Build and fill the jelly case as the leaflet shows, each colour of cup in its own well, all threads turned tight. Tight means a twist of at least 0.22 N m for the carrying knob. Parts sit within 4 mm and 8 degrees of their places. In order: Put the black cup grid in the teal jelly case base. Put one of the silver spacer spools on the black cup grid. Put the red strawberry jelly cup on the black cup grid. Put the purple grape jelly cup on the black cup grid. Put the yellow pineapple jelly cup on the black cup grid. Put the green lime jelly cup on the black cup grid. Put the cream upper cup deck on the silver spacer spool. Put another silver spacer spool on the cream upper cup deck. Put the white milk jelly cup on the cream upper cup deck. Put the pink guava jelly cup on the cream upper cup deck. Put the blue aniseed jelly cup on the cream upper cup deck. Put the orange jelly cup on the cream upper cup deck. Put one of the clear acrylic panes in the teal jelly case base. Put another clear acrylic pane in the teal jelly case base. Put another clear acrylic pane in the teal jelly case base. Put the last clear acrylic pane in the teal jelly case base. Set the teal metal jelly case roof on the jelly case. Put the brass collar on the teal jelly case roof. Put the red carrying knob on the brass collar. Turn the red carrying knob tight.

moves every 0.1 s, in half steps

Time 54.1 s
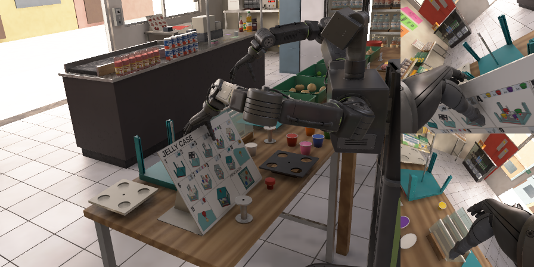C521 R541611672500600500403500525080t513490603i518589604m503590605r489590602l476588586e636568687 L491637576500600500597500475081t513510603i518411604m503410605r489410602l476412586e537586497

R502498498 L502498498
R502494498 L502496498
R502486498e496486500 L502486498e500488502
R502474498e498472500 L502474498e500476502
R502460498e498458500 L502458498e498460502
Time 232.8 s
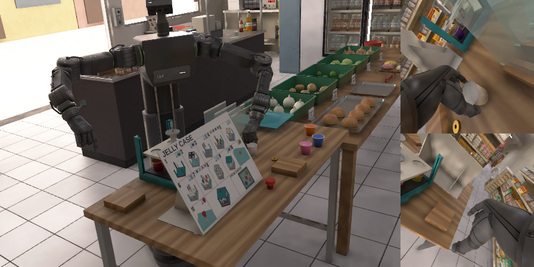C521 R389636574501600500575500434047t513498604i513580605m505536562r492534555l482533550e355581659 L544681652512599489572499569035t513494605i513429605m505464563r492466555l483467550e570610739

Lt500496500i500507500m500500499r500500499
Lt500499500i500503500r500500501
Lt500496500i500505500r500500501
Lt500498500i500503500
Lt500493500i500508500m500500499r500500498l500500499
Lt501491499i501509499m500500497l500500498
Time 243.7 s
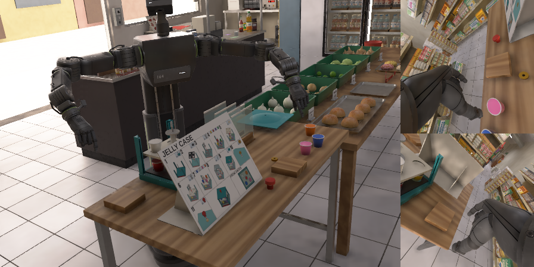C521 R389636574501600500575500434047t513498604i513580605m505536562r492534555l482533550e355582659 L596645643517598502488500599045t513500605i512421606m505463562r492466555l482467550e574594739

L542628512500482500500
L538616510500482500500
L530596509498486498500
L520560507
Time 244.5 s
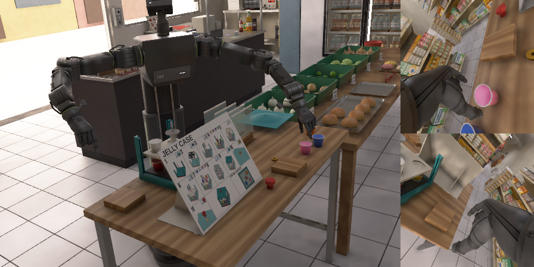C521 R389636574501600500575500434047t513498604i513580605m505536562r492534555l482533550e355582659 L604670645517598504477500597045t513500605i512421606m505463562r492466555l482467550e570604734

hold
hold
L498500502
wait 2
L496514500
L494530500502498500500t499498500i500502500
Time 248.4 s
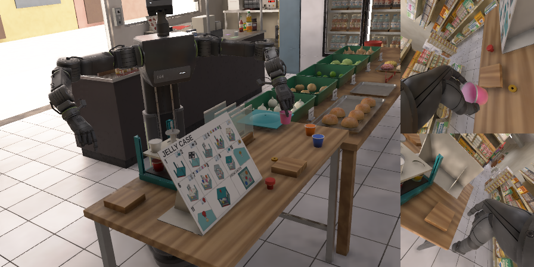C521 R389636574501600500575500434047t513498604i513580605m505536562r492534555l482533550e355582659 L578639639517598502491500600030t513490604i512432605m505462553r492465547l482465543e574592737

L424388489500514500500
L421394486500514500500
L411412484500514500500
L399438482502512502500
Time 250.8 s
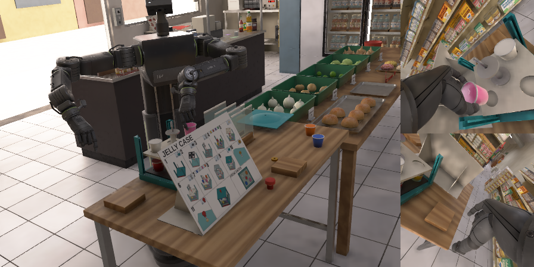C521 R389636574501600500575500434047t513498604i513580605m505536562r492534555l482533550e355581659 L479642619517598496527499596030t512490604i513433605m505462553r491464547l482465543e536590692

L500564504
hold
L502512504
hold
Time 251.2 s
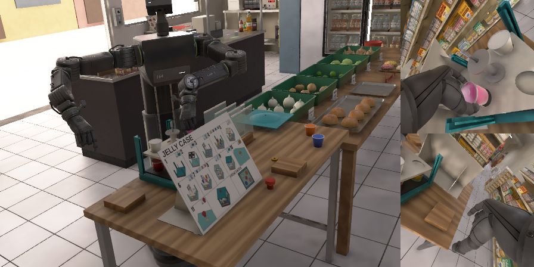C521 R389636574501600500575500434047t513498604i513580605m505536562r492534555l482533550e355581659 L479648619517598496527499596030t512490604i513433605m505462553r491464547l482465543e535595693

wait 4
L502496504
L504496504
hold
hold
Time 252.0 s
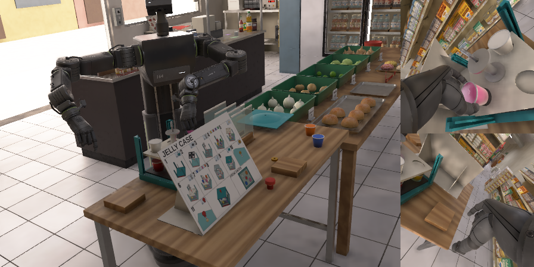C521 R389636574501600500575500434047t513498604i513580605m505536562r492534555l482533550e355581659 L479648619517598496527499596030t512490604i513433605m505462553r491464547l482465543e536595693

hold
L502504502
L502508502
L502514504
L502516504
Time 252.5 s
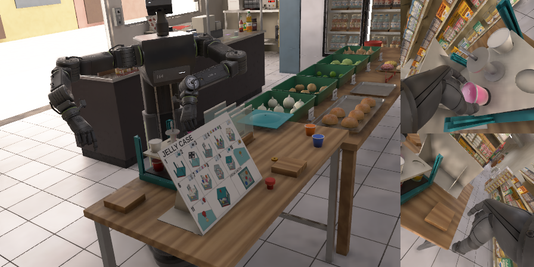C521 R389636574501600500575500434047t513498604i513580605m505536562r492534555l482533550e355581659 L479649619517598496527499596030t512490604i513433605m505462553r491464547l482465543e536595693

L502514504
L502512502
hold
hold
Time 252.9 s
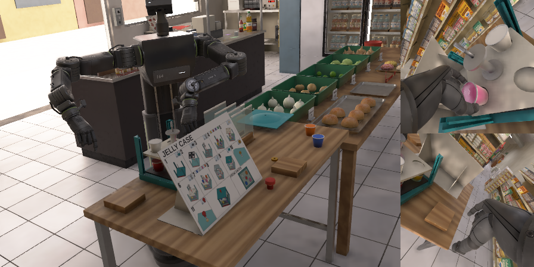C521 R389636574501600500575500434047t513498604i513580605m505536562r492534555l482533550e355581659 L479652619517598496527499596030t512490604i513433605m505462553r491464547l482465543e535597693

hold
L502498504
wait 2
Lt501495500i500505500
L500496504t501500500i500501500
L500494504t500501500i500499500
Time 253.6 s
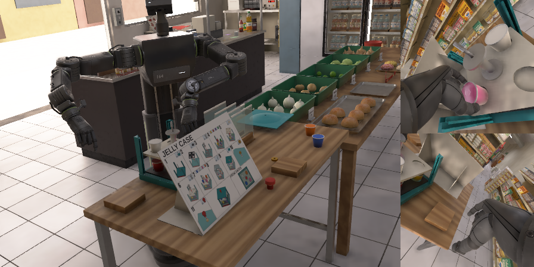C521 R389636574501600500575500434047t513498604i513580605m505536562r492534555l482533550e355581659 L480652619517598496527499596031t513491604i513432605m505462553r491464547l482465543e535597693

L502492504t499502500i500499500
L504482504t499502500i500498500
L508468506t499500500i500499500
L522446511t500505500i500494500m500501502r500500501l500500501
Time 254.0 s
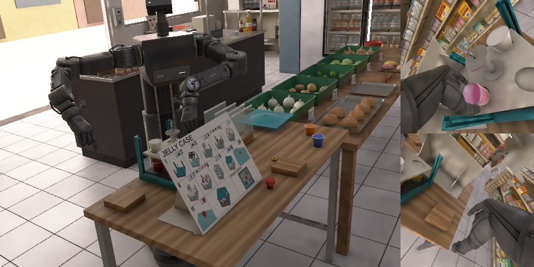C521 R389636574501600500575500434047t513498604i513580605m505536562r492534555l482533550e355581659 L480649619517598496527499596034t512493604i513430605m505462553r491464547l482465543e536596693

L541430516500500498500t500508500i500492500m500501505r500502503l500502502
L567418523500500496500t500507500m500501506r500502505l501502505
L585418530498500494500m500500505r500500504l500501503
L601428534498500492500m500500504r500500502
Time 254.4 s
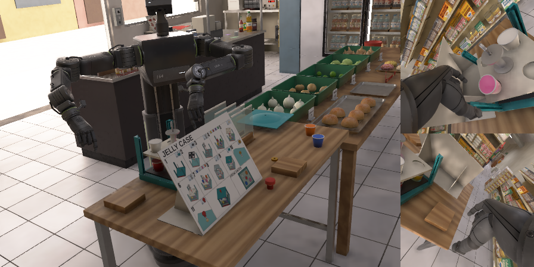C521 R389636574501600500575500434047t513498604i513580605m505536562r492534555l482533550e355581659 L489637622519598495527499596045t512500604i513422605m505464559r491466552l482467547e545589698

L610446537498500492500m500500503r500500502l500500501
L620466539498500492500e575476567
L626484542498500492500r500500502l501500501
L630494544498500492500r500500502l501500501
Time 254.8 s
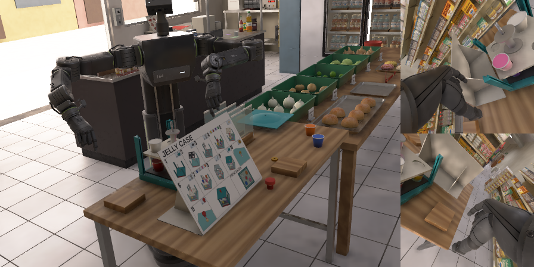C521 R389636574501600500575500434047t513498604i513580605m505536562r492534555l482533550e355581659 L509630628523597494527500596045t512500604i513422605m505464562r491466554l482467548e558585709

L632498544498500492500l500500501
L632498544498500492500l500500501
L632498544498500492500l500500501e550496582
L632500544498500492500e543494580
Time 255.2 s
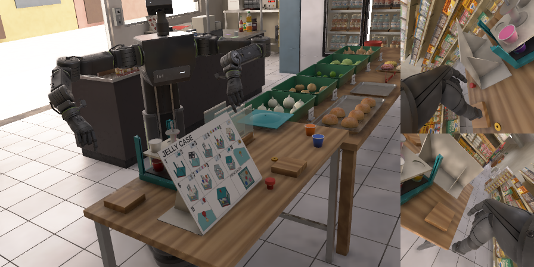C521 R389636574501600500575500434047t513498604i513580605m505536562r492534555l482533550e355581659 L532629635528596492528500596045t512500604i513422605m505464562r491466555l482467549e569585724

L630500544498500492500
L630498544498500492500
L630500544498500492500
L632498544498500492500
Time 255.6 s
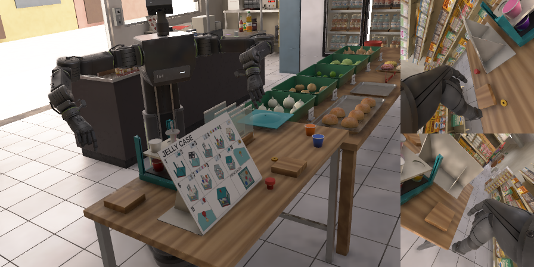C521 R389636574501600500575500434047t513498604i513580605m505536562r492534555l482533550e355581659 L555629642532594491528500596045t512500604i513422605m505464562r491466555l482467550e575585738

L632498544498500494500
L630498544498500494500
L630500544498500492500e510498550
L630500544498500492500e508494544
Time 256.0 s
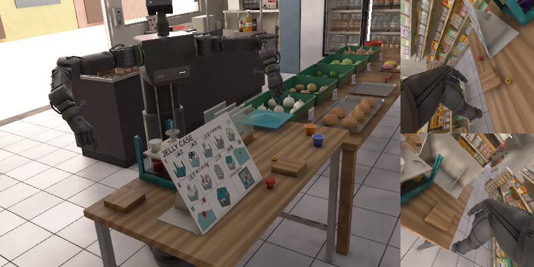C521 R389636574501600500575500434047t513498604i513580605m505536562r492534555l482533550e355581659 L578629649535593490528499596045t512500604i513422605m505464562r491466555l482467550e577585750

L630500542496500492500
L624508540496498492500
L614524539498498492500
L597552534498500492500
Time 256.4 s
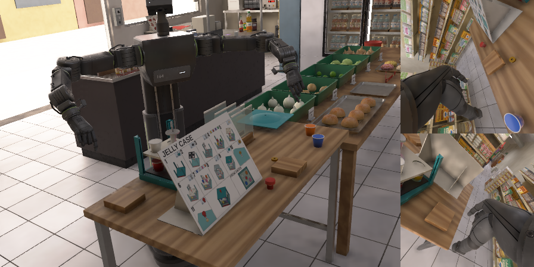C521 R389636574501600500575500434047t513498604i513580605m505536562r492534555l482533550e355581659 L600631656539591489528500596045t512500604i513422605m505464562r491466555l482467550e578586756

L581580530498500490500
L565602523496500490500
L557616521496500490500
L551622518496500492500
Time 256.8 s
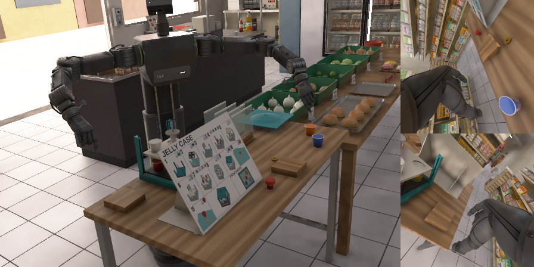C521 R389636574501600500575500434047t513498604i513580605m505536562r492534555l482533550e355581659 L613647660544589487528500596045t512500604i513422605m505464562r491466555l482467550e577591755

L549622518498500492500
L543610518498500494500
L535590516498500494500
L522558511
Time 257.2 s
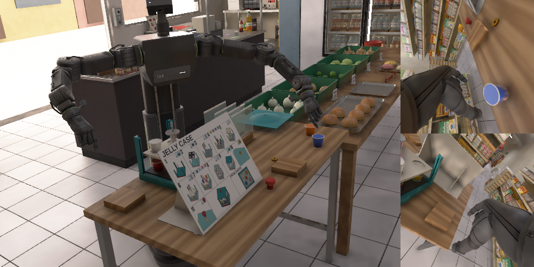C521 R389636574501600500575500434047t513498604i513580605m505536562r492534555l482533550e355581659 L621666662547587486528500596045t512500604i513422605m505464562r491466555l482467550e576600751

Le495512484
hold
hold
hold
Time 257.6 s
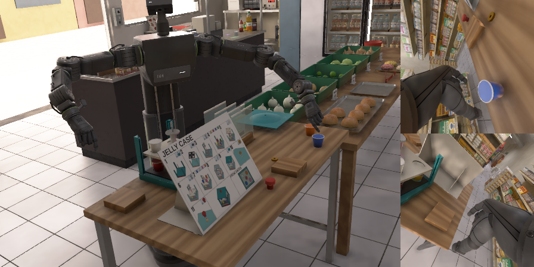C521 R389636574501600500575500434047t513498604i513580605m505536562r492534555l482533550e355581659 L622670663548587486528500596045t512500604i513422605m505464562r491466555l482467550e575602750

hold
L498510502
L496522500
L496536500
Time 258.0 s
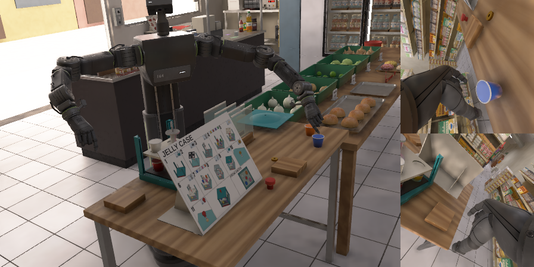C521 R389636574501600500575500434047t513498604i513580605m505536562r492534555l482533550e355581659 L622672663548587486528499596045t512500604i513422605m505464562r491466555l482467550e575603749

L494544500500498500500t501497500i500502500
L496544500t501495501i500504501
L498538502t500498500i500502500
L498528502t500496500i500504500
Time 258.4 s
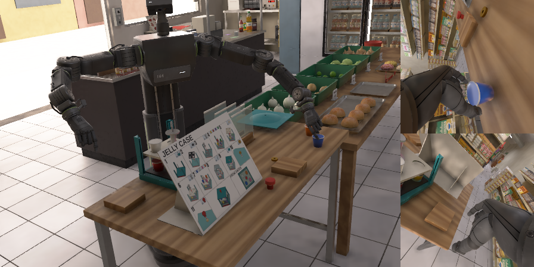C521 R389636574501600500575500434047t513498604i513580605m505536562r492534555l482533550e355581659 L622679662548587487527499596040t513497605i513425606m505464562r491466555l482467550e573607746

L500520504i500502500
L498510502t500497500i500504500
Lt500501500i500499500
Lt500496500i500504500
Lt500499500i500501500
Lt500496500i500503500
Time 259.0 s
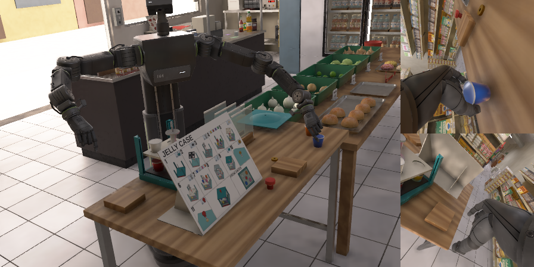C521 R389636574501600500575500434047t513498604i513580605m505536562r492534555l482533550e355581659 L622682662548587487527499596034t513493605i513429606m505464562r491466555l482467550e572609745

Lt500496500i500503500
hold
Lt500501500i500499500
Lt500496500i500504500
Lt500491499i500509499m500500497r500500497l501500498
hold
Lt500490499i500510499
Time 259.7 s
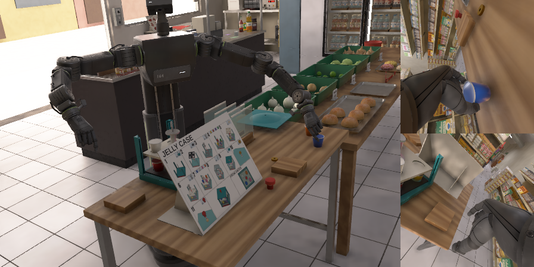C521 R389636574501600500575500434047t513498604i513580605m505536562r492534555l482533550e355581659 L622682662548587487527499596029t513489604i512432605m505463559r491466553l482467548e572609745

Li501509499m500500497r500500498l501500498
L498498502r500500498
Li501509499m500500497r500500498l500500498
hold
Lm500500498r500500498l500500498
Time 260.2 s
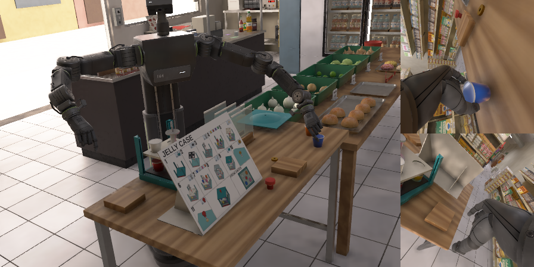C521 R389636574501600500575500434047t513498604i513580605m505536562r492534555l482533550e355581659 L622682662548587487527499596029t513489605i513432605m505463555r492466550l482467545e572609745

hold
Lm500500498r500499498l500499498
hold
L498498502
Lm500499499r500499499l500499499
hold
L498498502
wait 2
L494482500498502500500
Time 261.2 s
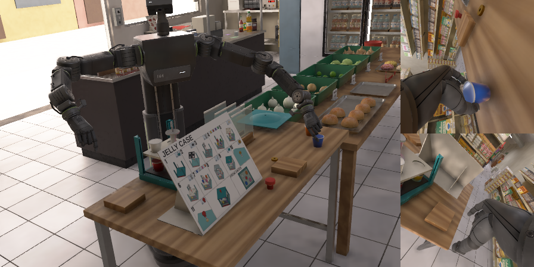C521 R389636574501600500575500434047t513498604i513580605m505536562r492534555l482533550e355581659 L621682662548587487527499596029t513489605i513432605m505462553r492464547l482465542e572609745

L488462497
L472434493500506500500
L457414486500510500500
L443398481500514500500e519436529
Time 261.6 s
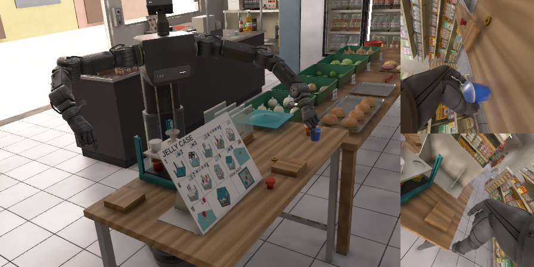C521 R389636574501600500575500434047t513498604i513580605m505536562r492534555l482533550e355581659 L617671660548586484531500595029t513489605i513432605m505462553r492464547l482465542e575603749

L435392477500516500500e515440525
L429388477500518500500e513446519
L429386475500518500500
L429384475500518502500
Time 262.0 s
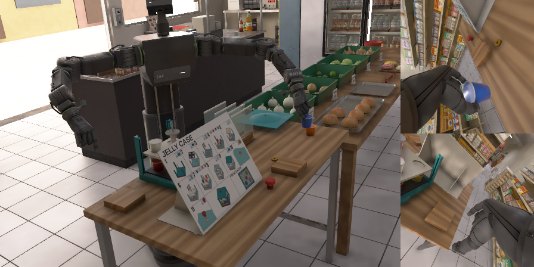C521 R389636574501600500575500434047t513498604i513580605m505536562r492534555l482533550e355581659 L605652656546586480541500591029t513489605i513432605m505462553r492464547l482465542e577593754

L429384475500518502500
L427384475500518502500
L427386475500518500500
L429384473500520500500
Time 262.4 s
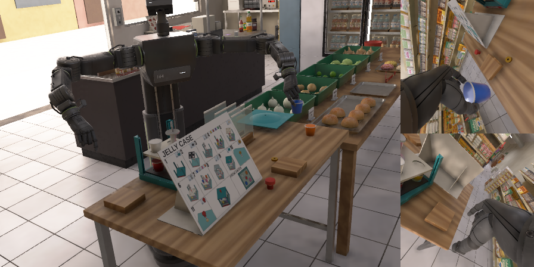C521 R389636574501600500575500434047t513498604i513580605m505536562r492534555l482533550e355582659 L593632651544586475550500587029t513489605i513432605m505462553r492464547l482465542e578587755

L429384475500520500500e497464476
L429386475500518502500e497464472
L429388475500518502500e495462468
L425398473500518500500e492462458
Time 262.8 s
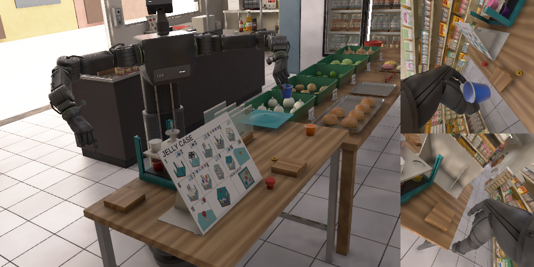C521 R389636574501600500575500434047t513498604i513580605m505536562r492534555l482533550e355581659 L581613646540587470559500580029t513489605i513432605m505462553r492464547l482465542e577581751

L419408470500518500500e490464454
L407434466500518500500
L396456461500518500500
L386480457500518500500
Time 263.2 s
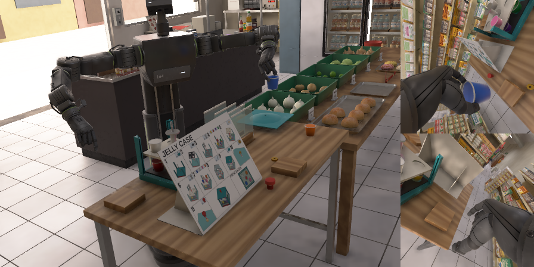C521 R389636574501600500575500434047t513498604i513580605m505536562r492534555l482533550e355581659 L564602639537586466568499574029t513489605i513432605m505462553r492464547l482465542e575576743

L380492455500518502500
L376498452500518502500
L376500452500518500500e469488425
L376500454500518500500e465488424
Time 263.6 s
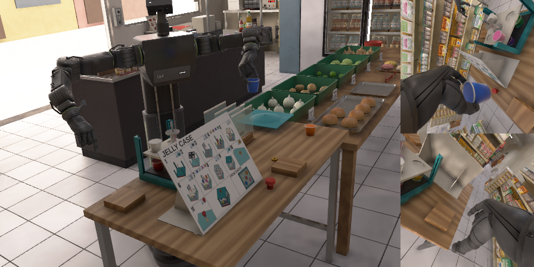C521 R389636574501600500575500434047t513498604i513580605m505536562r492534555l482533550e355581659 L543602630533587463575499566029t513489605i513432605m505462553r492464547l482465542e571575732

L376498454498518500500e459486422
L376498454498518502500e453490420
L376500454498518502500e449494422
L382510455500518500500e445500424
